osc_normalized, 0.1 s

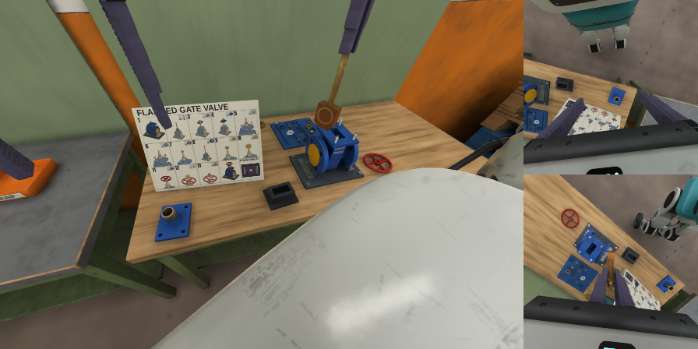R 382 -486 1229, 0 1 -100, -12 99 1, 15. L 373 -3 1212, 0 0 -100, 0 100 0, 128. Base. Head -38 49. Camera 132 -49 1333, 52 -40 -75, -61 -79 0

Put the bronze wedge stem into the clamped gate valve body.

[-0.001, -0.090, 0.014, 0.004, -0.002, -0.116, 1.00, 0.000, 0.000, 0.000, 0.000, 0.000, 0.000, -1.00, 0.000, 0.000, 0.000, 0.000, 0.000]
